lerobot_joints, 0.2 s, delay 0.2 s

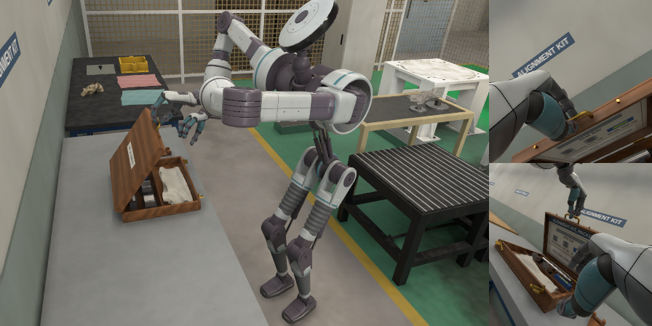R joints 45 112 -89 129 -108 -55 172, 382 -457 121, 64 29 -71, 65 29 70, 71, tips 21 12 153, 30 103 154, 6 103 154. L joints 123 3 -101 120 20 -96 106, 601 -280 335, 60 -16 -78, -76 20 -62, 6, tips 21 -43 153, 30 -69 154, 6 -69 155. Torso joints 478. Base. Camera 1146 1071 950, -51 -70 -49, -82 57 4
{"right_j1.pos": 45.0, "right_j2.pos": 111.7, "right_j3.pos": -89.0, "right_j4.pos": 128.6, "right_j5.pos": -107.7, "right_j6.pos": -54.6, "right_j7.pos": 172.2, "right_grip.pos": 59, "right_thumb_x.pos": 21.4, "right_thumb_y.pos": 12.2, "right_thumb_z.pos": 153.4, "right_index_x.pos": 29.5, "right_index_y.pos": 103.0, "right_index_z.pos": 154.3, "right_middle_x.pos": 5.6, "right_middle_y.pos": 103.4, "right_middle_z.pos": 154.2, "left_j1.pos": 123.2, "left_j2.pos": 3.3, "left_j3.pos": -100.8, "left_j4.pos": 119.7, "left_j5.pos": 20.5, "left_j6.pos": -95.9, "left_j7.pos": 106.2, "left_grip.pos": 5, "left_thumb_x.pos": 21.2, "left_thumb_y.pos": -43.2, "left_thumb_z.pos": 153.4, "left_index_x.pos": 29.6, "left_index_y.pos": -69.2, "left_index_z.pos": 153.9, "left_middle_x.pos": 5.7, "left_middle_y.pos": -69.3, "left_middle_z.pos": 154.8, "t1.pos": 478.2, "forward.pos": 0.0, "left.pos": 0.0, "turn_left.pos": 0.0}

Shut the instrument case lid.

{"right_j1.pos": 44.9, "right_j2.pos": 111.5, "right_j3.pos": -89.1, "right_j4.pos": 128.5, "right_j5.pos": -107.7, "right_j6.pos": -54.6, "right_j7.pos": 172.1, "right_grip.pos": 59, "right_thumb_x.pos": 21.5, "right_thumb_y.pos": 11.7, "right_thumb_z.pos": 152.8, "right_index_x.pos": 29.6, "right_index_y.pos": 102.9, "right_index_z.pos": 154.3, "right_middle_x.pos": 5.6, "right_middle_y.pos": 103.5, "right_middle_z.pos": 154.2, "left_j1.pos": 117.0, "left_j2.pos": -2.4, "left_j3.pos": -111.1, "left_j4.pos": 126.2, "left_j5.pos": 4.2, "left_j6.pos": -111.7, "left_j7.pos": 113.5, "left_grip.pos": 0, "left_thumb_x.pos": 22.0, "left_thumb_y.pos": -54.0, "left_thumb_z.pos": 150.4, "left_index_x.pos": 29.1, "left_index_y.pos": -64.9, "left_index_z.pos": 152.5, "left_middle_x.pos": 5.7, "left_middle_y.pos": -66.3, "left_middle_z.pos": 153.9, "t1.pos": 479.3, "forward.pos": 0.0, "left.pos": 0.0, "turn_left.pos": 0.0}
